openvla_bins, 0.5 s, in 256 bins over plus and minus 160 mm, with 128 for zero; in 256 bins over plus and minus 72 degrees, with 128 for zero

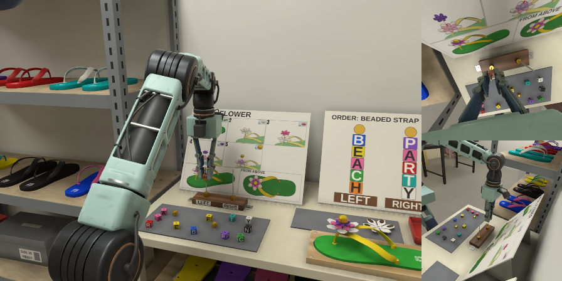R -16 101 1131, 2 96 27, 94 7 -32, 15. Base. Camera 502, -3 -96 -27

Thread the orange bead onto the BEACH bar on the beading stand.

128 159 137 128 128 127 48 128 128 128
